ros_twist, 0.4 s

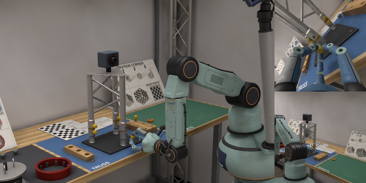R 469 24 64, 68 -73 0, -13 -11 -99, 12, tips 0 -13 145, 12 7 145, -13 7 145. Base. Camera 487 1641 698, -2 -97 -25, -100 2 -1

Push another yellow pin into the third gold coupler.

twist: {linear: {x: 0.045, y: -0.046, z: -0.001}, angular: {x: 0.00, y: 0.00, z: 0.00}}
gripper: {position: 0.000}
thumb: {thumb_x: 0.000, thumb_y: 0.000, thumb_z: 0.000}
index: {index_x: 0.000, index_y: 0.000, index_z: 0.000}
middle: {middle_x: 0.000, middle_y: 0.000, middle_z: 0.000}
cmd_vel: {linear: {x: 0.000, y: 0.000}, angular: {z: 0.000}}
